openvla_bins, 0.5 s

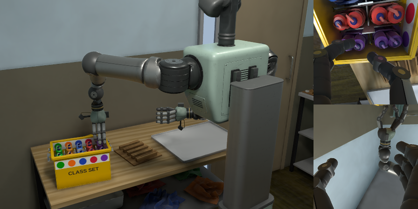R 13 47 1791, -100 1 1, -1 34 -94, 102, tips 0 -61 145, 23 59 147, 0 59 147, -23 59 147. L -290 164 1717, 4 95 31, -13 -30 94, 64, tips 0 11 145, 23 -26 147, 0 -70 147, -23 -68 147. Base. Camera 963, -1 -94 -35

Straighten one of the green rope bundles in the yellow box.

129 128 128 128 128 128 207 128 128 128 128 128 128 128 128 128 128 128 128 129 127 128 128 128 128 130 128 128 128 128 128 128 128 128 128 128 128 128 165 142 128
